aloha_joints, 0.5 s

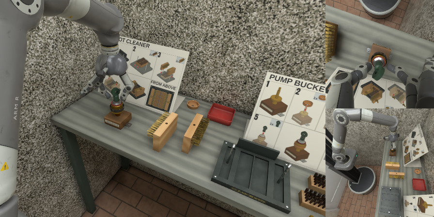R joints -28 31 -8 84 -18 78 -110, 622 225 138, 0 -1 -100, -29 96 -1, 41, tips 0 -34 176, 30 120 161, 0 30 178, -30 120 161. Torso joints 690. Base. Camera 106 -239 586, 72 35 -60, 47 -88 6
[-0.485, 0.534, -0.144, 1.462, -0.311, 1.357, -1.912, 0.27, 0.000, -0.034, 0.176, 0.030, 0.120, 0.161, 0.000, 0.030, 0.178, -0.030, 0.120, 0.161, 0.690, 0.000, 0.000, 0.000]

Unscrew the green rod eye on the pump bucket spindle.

[-0.607, 0.592, -0.201, 1.334, -0.497, 1.499, -1.787, 0.27, 0.000, -0.034, 0.176, 0.030, 0.124, 0.157, 0.000, 0.031, 0.178, -0.030, 0.124, 0.157, 0.690, 0.000, 0.000, 0.000]
